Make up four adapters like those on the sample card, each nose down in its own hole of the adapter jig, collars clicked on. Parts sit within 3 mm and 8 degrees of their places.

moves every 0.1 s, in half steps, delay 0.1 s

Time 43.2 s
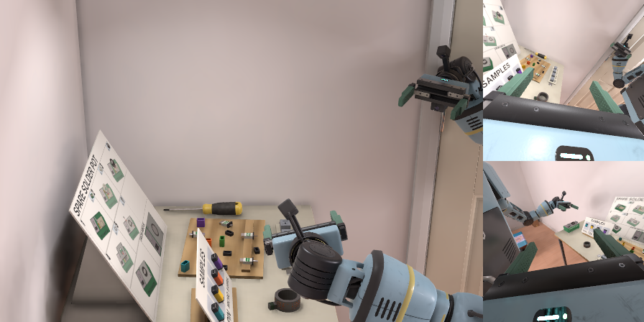C524 R604654671450510414413493549110e679706704 L527673573497514599598479506109e604681510

hold
B500501497
B500503491
B501506482
B502510472
B502513463
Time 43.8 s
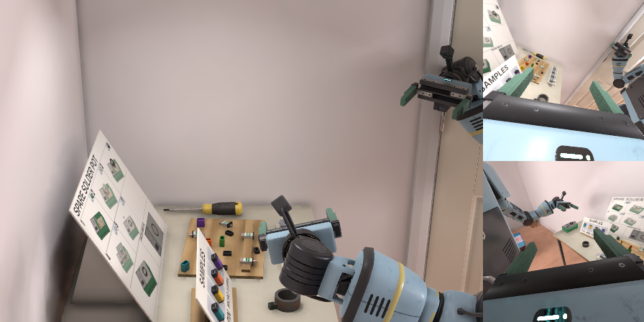C524 R605654672447510416415493553110e681706703 L525673577501514599598479502109e600681511

B502515456
B503517449
B504520441
B504522435
B505524430
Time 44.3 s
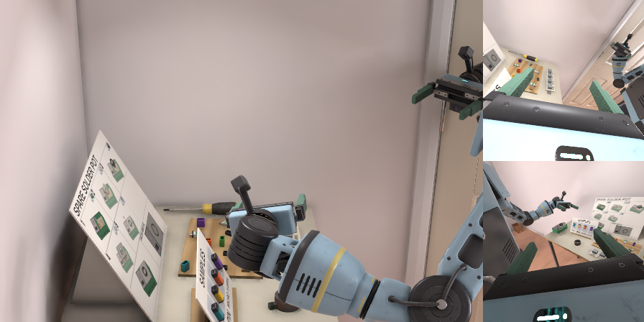C524 R610654673432510428427493568110e690706690 L514672596520514597596479483109e577681516

B505525426
B505526423
B505527421
B506527420
B506527420
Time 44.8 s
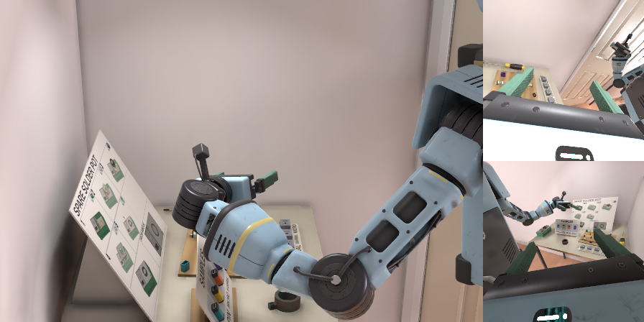C524 R619654673414510451450493586110e700706667 L504673627548514587587479456109e542681532

B505526422
B505526424
B505525427
B505523431
B504521436
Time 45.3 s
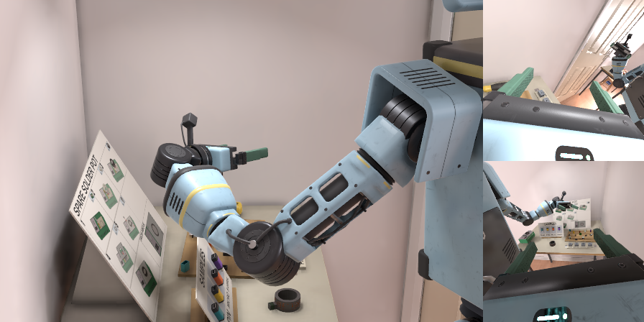C524 R627654671403510478477493597110e703706641 L504673660571514569570479432109e512681559

B503519442
B503517449
B503515457
B502512465
B501509473
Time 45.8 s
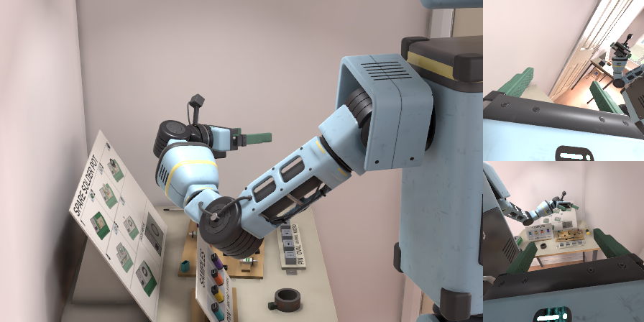C524 R633654669401510498497493600110e701706622 L509673682583514554556479420109e497681583

B501506482
B500503492
hold
hold
hold
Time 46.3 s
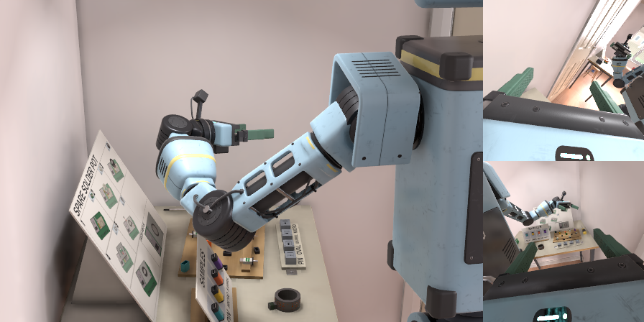C524 R634654668401510502501493600110e699706617 L511673687585514550552479417109e493681589

hold
hold
E511504
E534512
E567523
E600534
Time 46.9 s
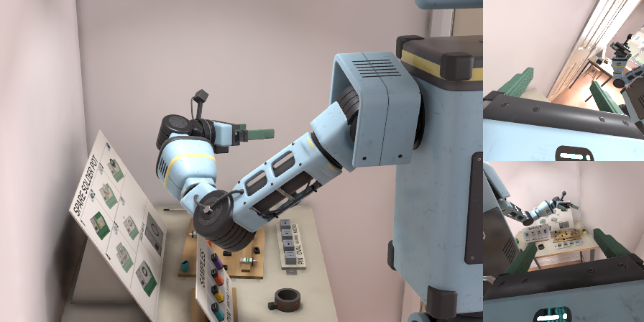C524 R634654668401510502501493600110e699706617 L511673687585514550552479417109e493681589

E625542
E639547
E641548
E629544
E605536
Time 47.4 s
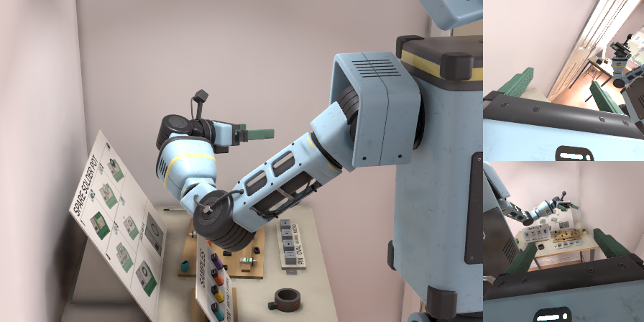C524 R634654668401510502501493600110e699706617 L511673687585514550552479417109e493681589

E571524
hold
hold
hold
hold
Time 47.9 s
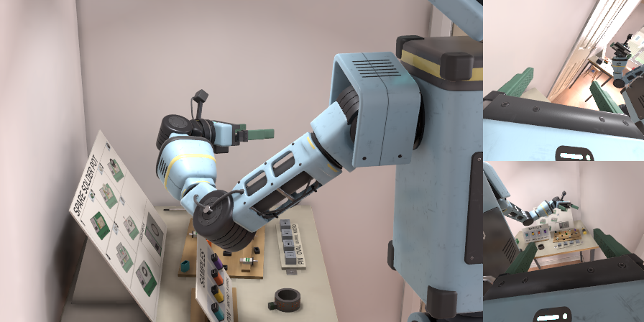C524 R634654668401510502501493600110e699706617 L511673687585514550552479417109e493681589

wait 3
E492497
E470490
E439479
E406468
E379459
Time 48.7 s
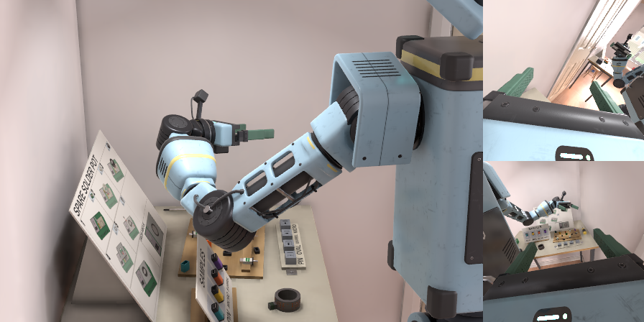C524 R634654668401510502501493600110e699706617 L511673687585514550552479417109e493681589

E365454
E364454
E378458
E404467
E439479
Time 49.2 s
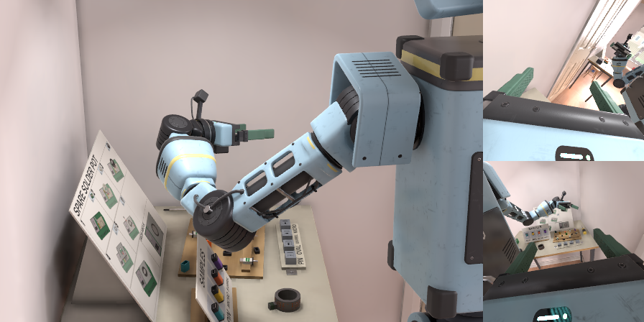C524 R634654668401510502501493600110e699706617 L511673687585514550552479417109e493681589

hold
hold
hold
hold
hold
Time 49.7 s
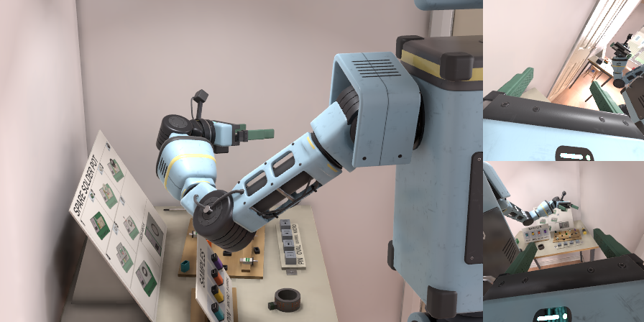C524 R634654668401510502501493600110e699706617 L511673687585514550552479417109e493681589

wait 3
L504504503500502500500
L510508504502504502500
L515510505502508502500e496494510
L519514507502510502500e492490513
L521520508501512504500e493490515
L523524508503514507500e495490519
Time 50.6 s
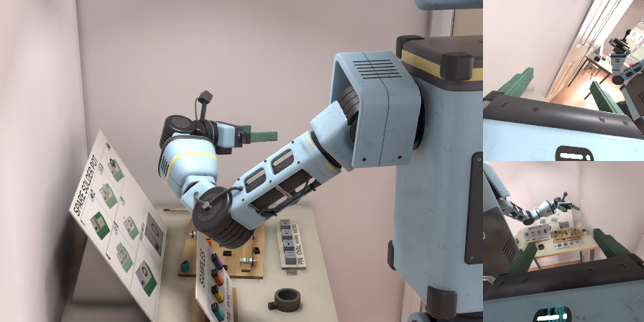C524 R634654668401510502501494600110e699707617 L515676688588515545547481414109e492680593

L525526508503514507500e492488521
L527532507503516507500e492486521
L528534505503518507500e492484525
L526536504505518509500e492482525
L524544502505518509500e492482525
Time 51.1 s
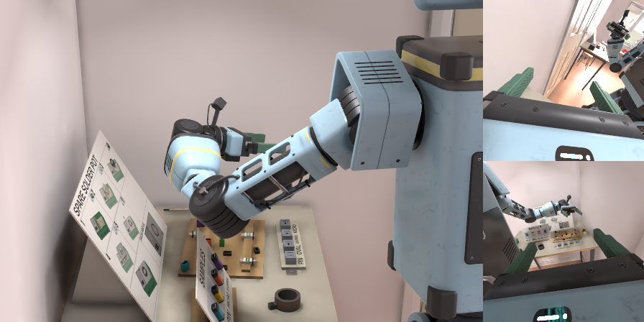C524 R634654668401510502501493600110e699706618 L521683690593519533535486408109e491677598

L519542497505518509500e490478525
L513544494502518511500e490476525
L508546491502518511500e490476525
L500546488504518511500e490476523
L492546485504516513500e490474521
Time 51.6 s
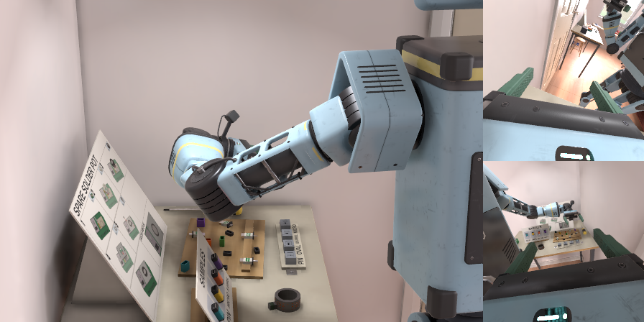C524 R634654668401510502501494600110e699707618 L526696689595527515518492402109e488670606

L487544482502516513500e491472519
L481542481502514511500e491474517
L475542480502512511500e490474512
L469536477504512513500e490474510
L466532476504510513500e492476509
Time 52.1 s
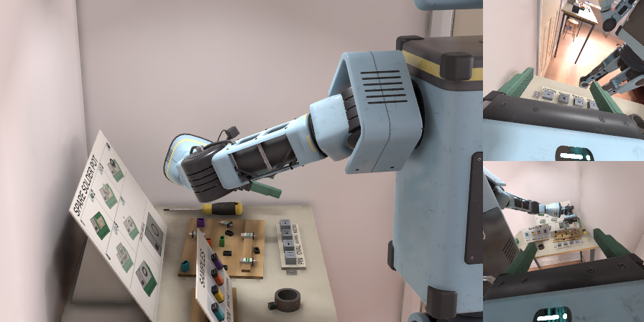C524 R634654668401510502501494600110e699707618 L522707684593536504506496400109e486664609

L465528478502508511500e492476509
L465526478501508508500e492480509
L463524478503508509500e493482505
L465516480503506509500e493482503
L468512482501504508500e496484501
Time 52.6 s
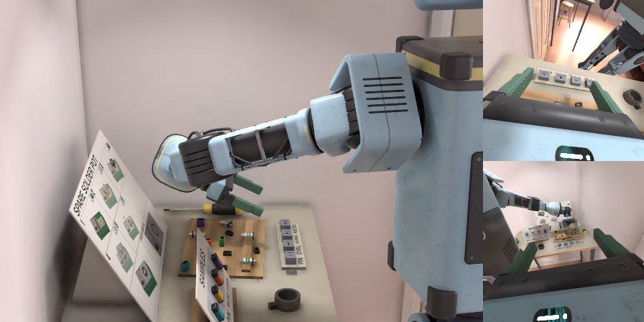C524 R634654668401510502501494600110e699707618 L511715677589546497497499400109e483657612

L474512483501504506500e498488502
L478508486501504504500e498490502
L483506491501502504500e498492502
L489506494e498496500
hold
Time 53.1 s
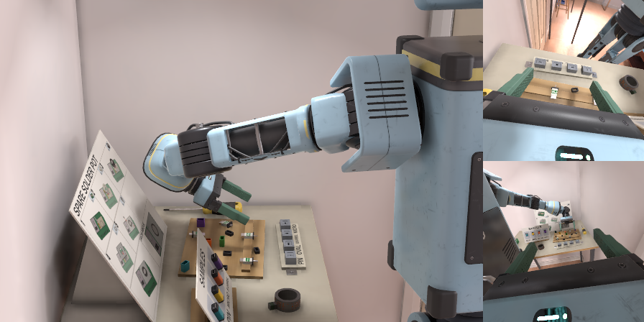C524 R634654668401510502501493600110e699706617 L505718674587550496495500400109e483655612

hold
hold
hold
L500502500500500500482
L502508502
L503518505500500500460
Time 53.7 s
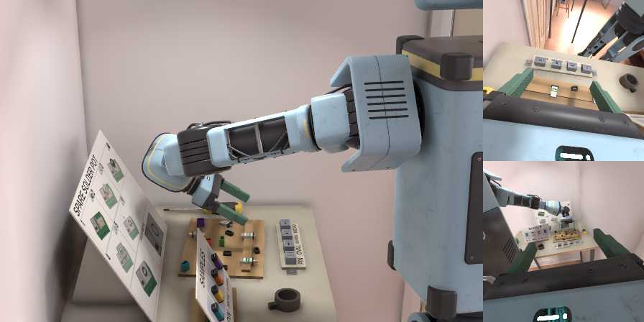C524 R634654668401510502501493600110e699706617 L505718674586550496495500400097e483655612

L505536509500500500460
L506546513500500500460
L504540511500500500466
L503526507
L502512502
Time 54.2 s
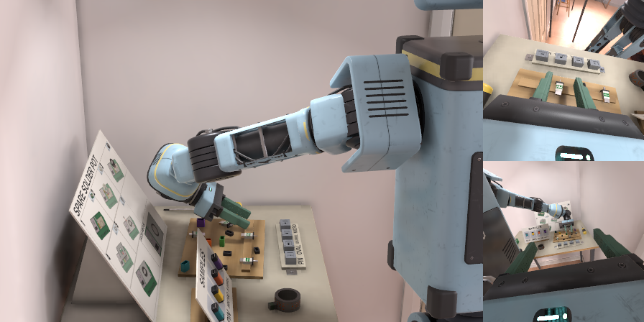C524 R634654668401510502501494600110e699706617 L506727676587550496495500400034e488661618

hold
hold
hold
hold
L500508502
L500516502
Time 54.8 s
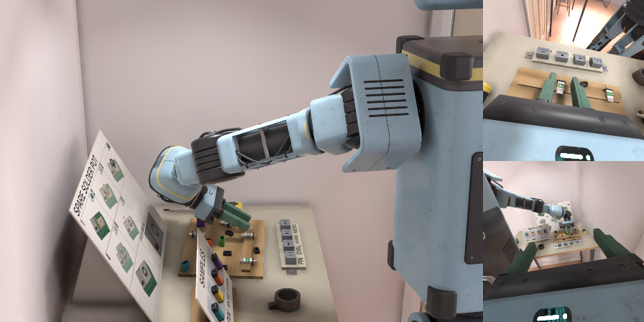C524 R634654668401510502501493600110e699706617 L506729676586550496495500400029e490662620

L500522500
L498524500
L500522500
L500516500
L500508500
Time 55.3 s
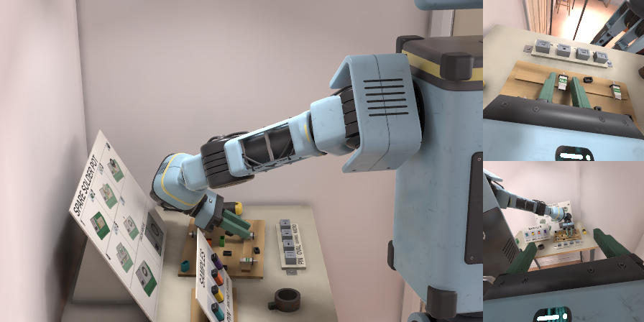C524 R634654668401510502501493600110e699706617 L506734676587550496495500400029e494666623

hold
hold
L500502500500500502478
hold
L500500500500500500500
hold
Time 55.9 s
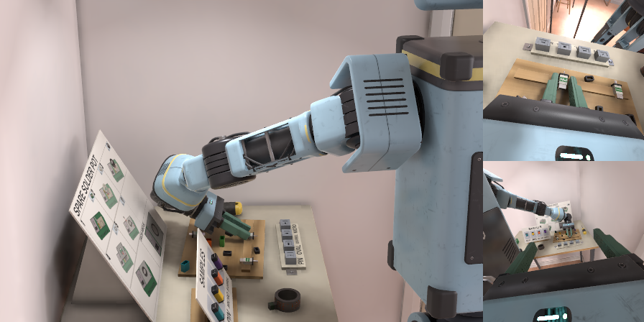C524 R634654668401510502501493600110e699706617 L506735676586551496495500400014e494666624

hold
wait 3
L500490500
L500480500500500502500
L503476496501500508500
L508474491499500516500
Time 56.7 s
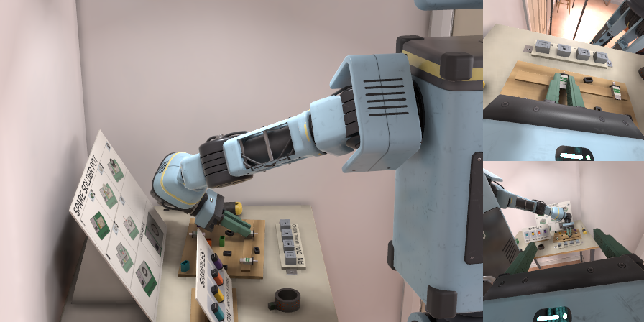C524 R634654668401510502501493600110e699706617 L506732676585552495495500400014e490663620

L513478486500498524500
L517486483501498531500e454446446
L520492479501498533500e463448453
L520494479500500535500
L520494479500500535500
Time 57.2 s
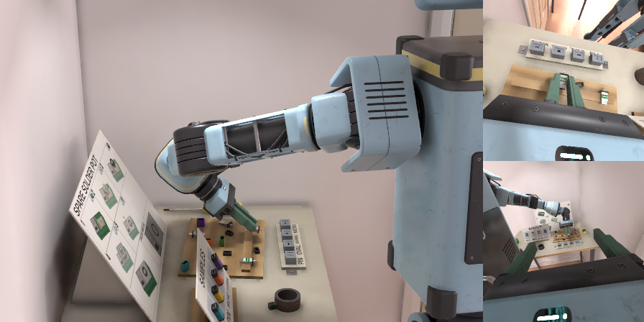C524 R634654668401510502501493600110e699706617 L510728672569573496496499400014e479649606

L521494481500498535500
L521496481500498535500
L520496479500500535500
L520496479500500536500
L519496481500498536500
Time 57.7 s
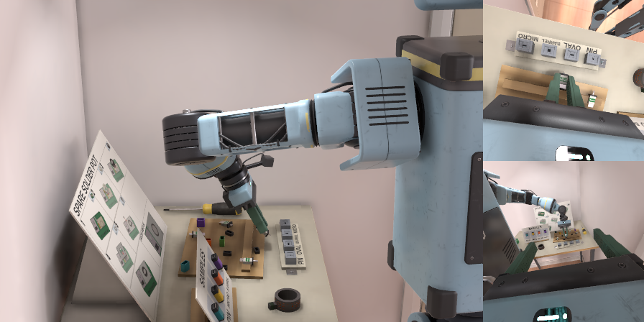C524 R634654668401510502501493600110e699706617 L515727667544590497497498400014e476643600

L519496481500498535500
L519496481500498535500
L520496479500500536500
L519496481500500536500
L519496483500498536500e510506536
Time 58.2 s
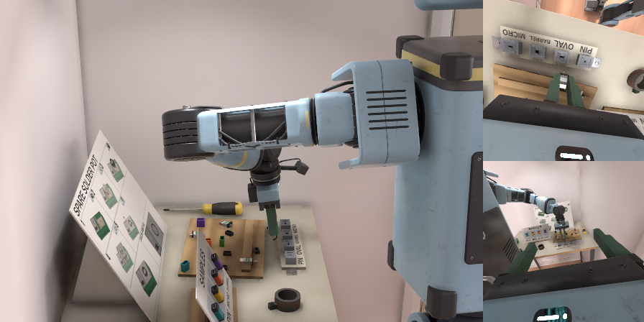C524 R634654668401510502501493600110e699706617 L521726661511599498499498400014e476642602

L519498481500498536500
L519496481500498536500
L520496479500498536500
L522498479500498535500
L521500481500498535500
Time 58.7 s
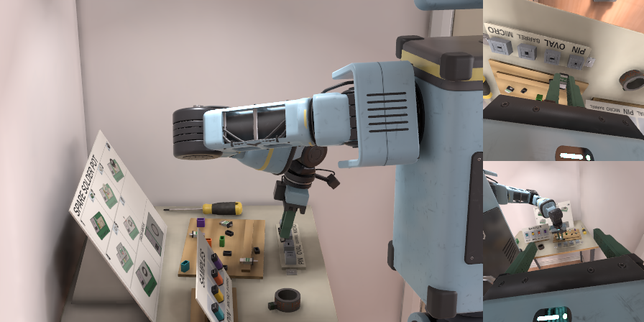C524 R634654668401510502501493600110e699706617 L526725656477597499501499400014e480646613

L517500485501500533500
L515502486500500526500
L510506488499500518500
L505510493500500512500
L503508496
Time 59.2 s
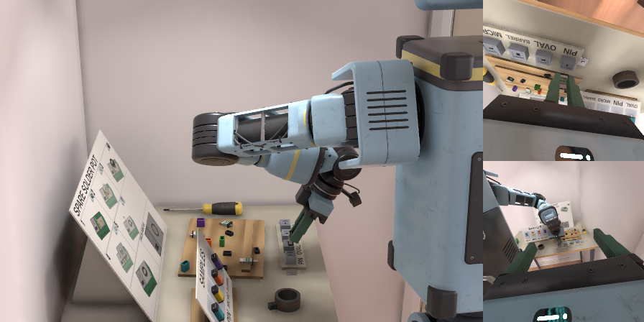C524 R634654668401510502501493600110e699706617 L531725652452588499502500400014e488654625

hold
hold
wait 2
L500502500
L500506498498500502500
L500514498
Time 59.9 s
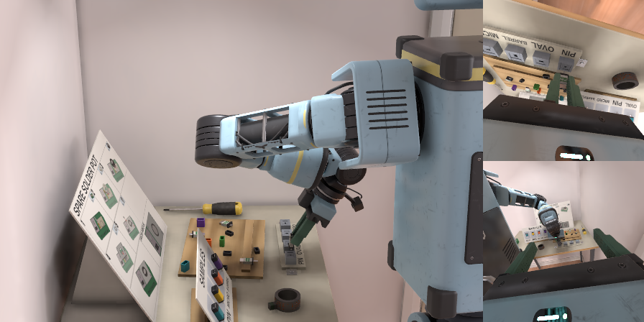C524 R634654668401510502501493600110e699706617 L531726651450587499502500400014e490656626

L500520500500500500500e503502505
L500516500
L500508500
L500508500
L500510500
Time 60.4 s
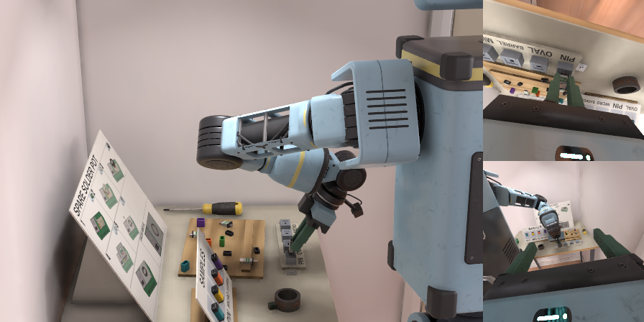C524 R634654668401510502501493600110e699706617 L531730651450586499502500400014e491657627

L500510500
L500508500
hold
L500504500
hold
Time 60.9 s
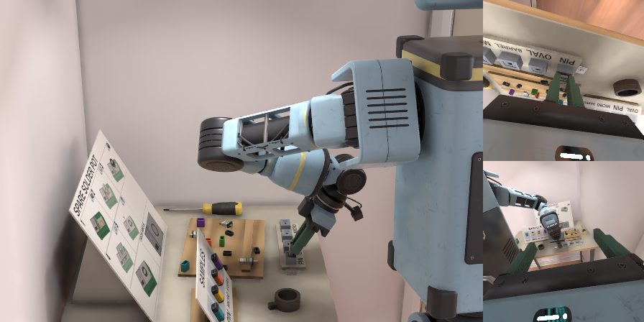C524 R634654668401510502501493600110e699706617 L531732651449586499502500400014e491657627

hold
L500504500500500498513
hold
hold
hold
L500494500
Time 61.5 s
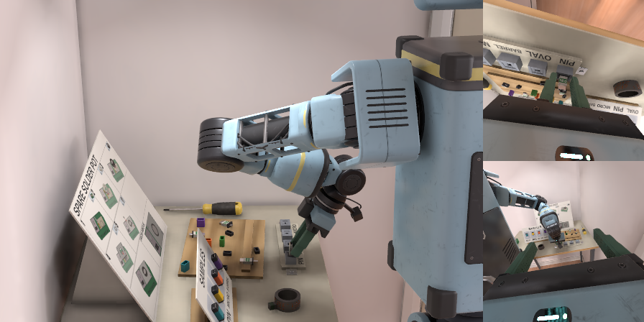C524 R634654668401510502501493600110e699707617 L531732651450587499502500400027e491657626

L500486500
L498472502
L493454503500500502500
L476450512499498504500
L449458528499498506500
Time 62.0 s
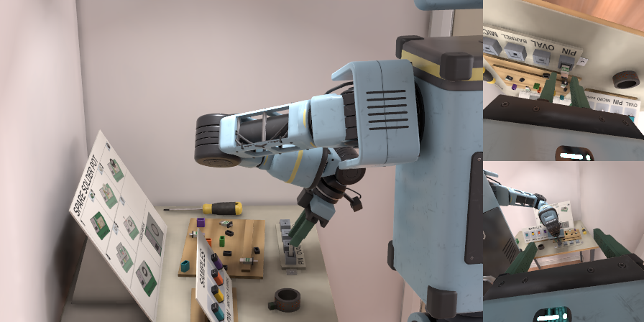C524 R634654668401510502501493600110e699706618 L530725652449586499502500400027e489655626

L429474537498498510500e478464484
L420490541500498510500e482470485
L418498543500498510500e484478485
L418500543500498512500e488484488
L418498543500498512500e491486490
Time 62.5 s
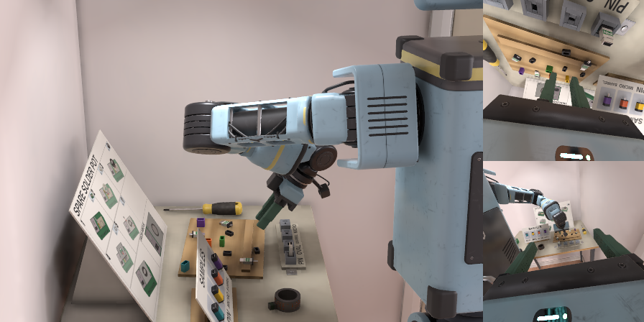C524 R634654668401510502501494600110e699707617 L507720663441581497505500400027e483646621

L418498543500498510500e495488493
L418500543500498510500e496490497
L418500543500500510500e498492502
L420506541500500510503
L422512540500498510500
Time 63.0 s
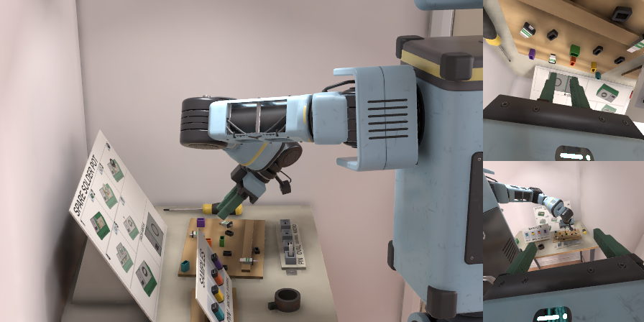C524 R634654668401510502501494600110e699706617 L487720674434575496506500400029e483644620

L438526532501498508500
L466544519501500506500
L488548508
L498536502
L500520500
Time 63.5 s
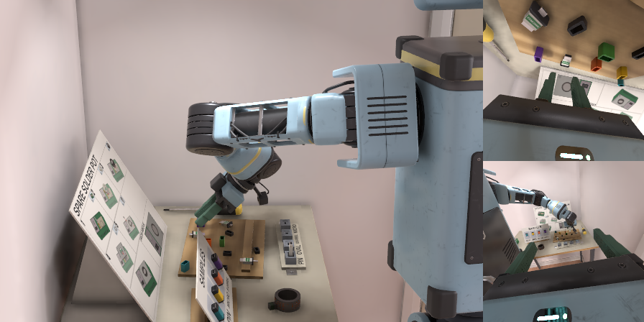C524 R634654668401510502501493600110e699707618 L475730680430571495507500400030e486649624

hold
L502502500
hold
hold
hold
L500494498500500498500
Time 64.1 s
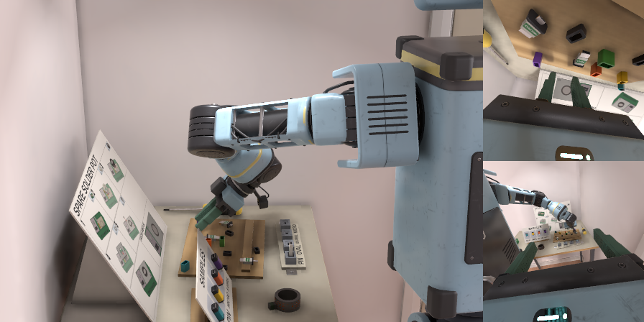C524 R634654668401510502501493600110e699707618 L475731680430571495507500400030e486649624

L502488498499500494500
L507488497500500486500
L513494494502502478497e483480479
L515498492501502470500e480478472
L516502491502502466500e481482468
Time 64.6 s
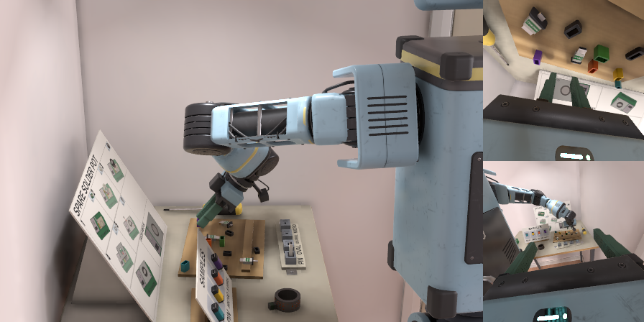C524 R634654668401510502501493600110e699706618 L477729679440580496506500400027e483645619

L516504489502502464500
L518504489502502464500
L516506491501500468500
L513506494502500474500
L509508495501502484500
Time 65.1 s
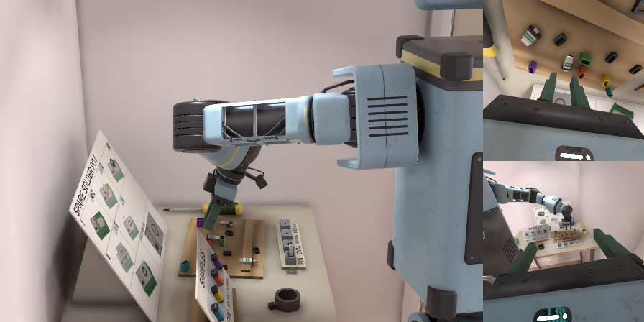C524 R634654668401510502501493600110e699706617 L482730677466594498505500400027e479643612

L505510497500502490500
L502508500
hold
hold
hold
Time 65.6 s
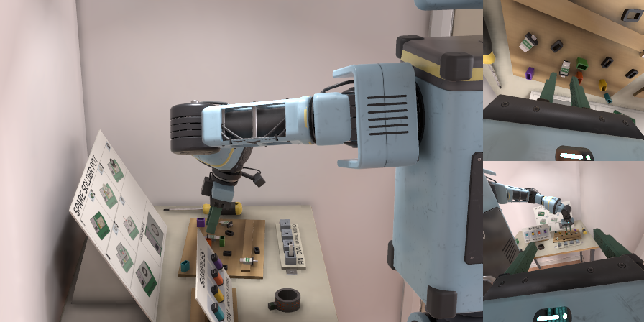C524 R634654668401510502501493600110e699706617 L483732676474597499504500400027e478643611

hold
L500506500500498500495
L500514500
L500522500
L498524498
L500520498
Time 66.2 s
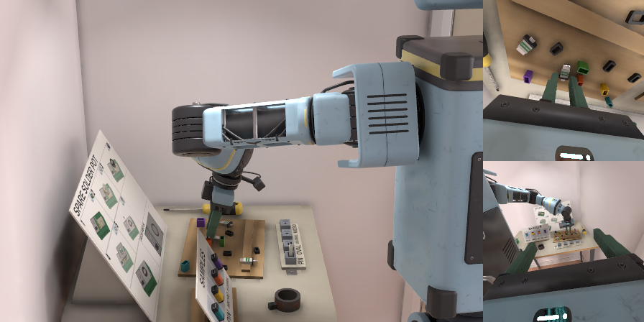C524 R634654668401510502501493600110e699706617 L483735676474597499505500400022e479644611

L500516500
hold
L500504500
hold
L500500500500500498485
hold
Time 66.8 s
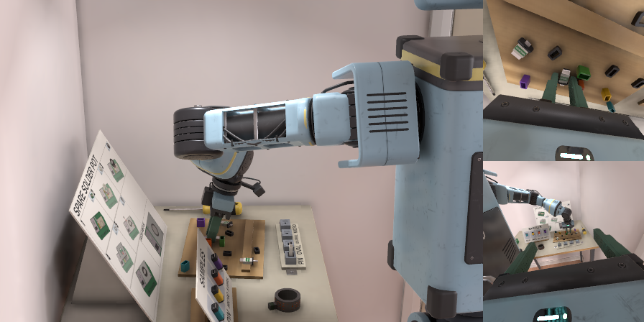C524 R634654668401510502501493600110e699706617 L483738676474597499505500400022e480646612

hold
hold
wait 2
L500500500500500500510
L500500500500500500507
hold
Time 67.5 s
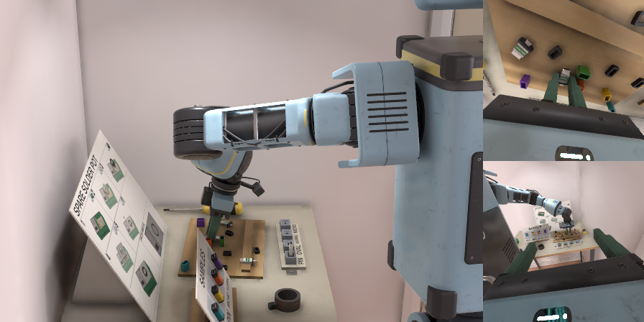C524 R634654668401510502501493600110e699706617 L483738676475597499505500400026e480646612

hold
hold
hold
L500490500
L500476500
L500460500500500502497
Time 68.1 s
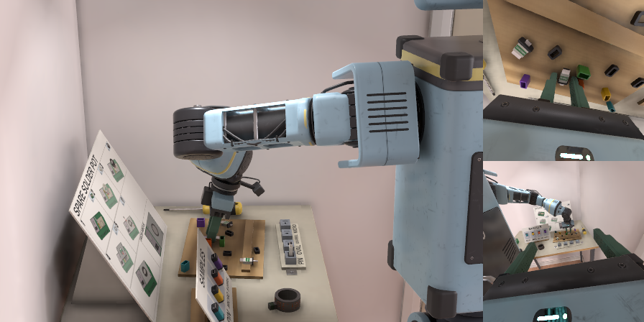C524 R634654668401510502501493600110e699706617 L483737676475597499505500400025e479645612

L500456500
L500478500
L500508500
L500514500
L500506500
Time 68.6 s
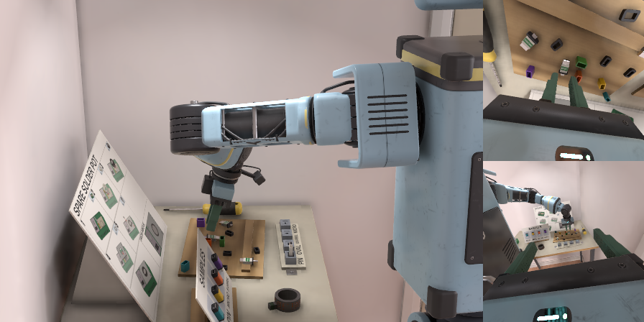C524 R634654668401510502501493600110e699706617 L483731676474597499505500400022e478643610

hold
L500500500
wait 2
L500506500500502500500e499494504
L500512500500504500500
L500518502
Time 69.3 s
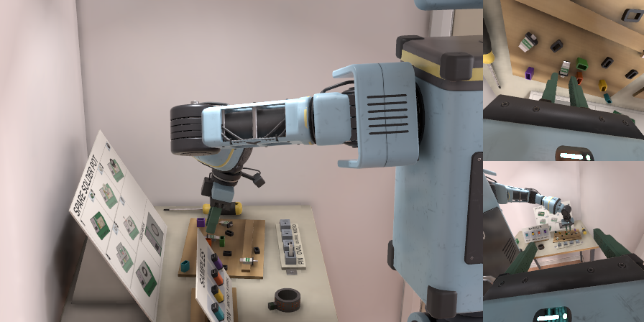C524 R634654668401510502501494600110e699707617 L483733676474597499504500400022e478643611

L498522500
L498522500
L500518500
L502510500
hold
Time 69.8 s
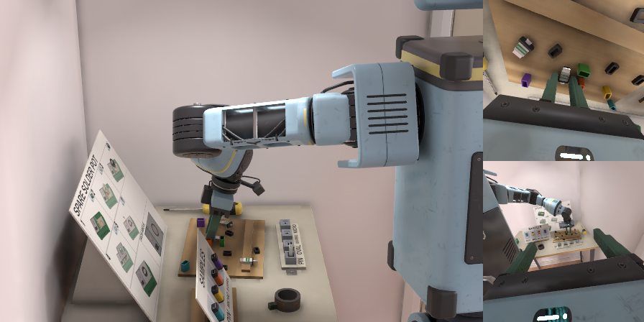C524 R634654668401510502501493600110e699707618 L483737676474597499503500400022e479645612

hold
L498500500500500500485
hold
L500500500
hold
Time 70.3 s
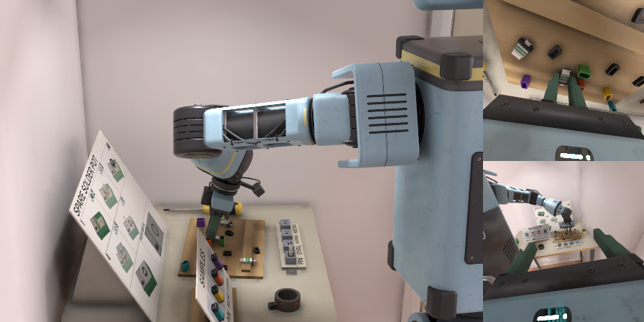C524 R634654668401510502501493600110e699707618 L483738676474597499503500400018e479645612

hold
hold
L500500500500500500510
L500500500500500500504
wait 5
L500490500
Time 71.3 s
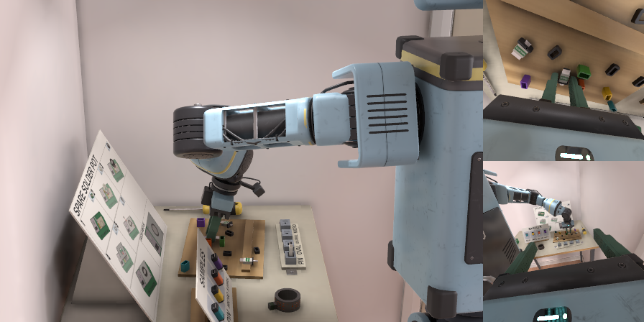C524 R634654668401510502501493600110e699707618 L483738676474597499503500400022e479645612

L500478500
L500462500
L502456500
L500478500
L500506500
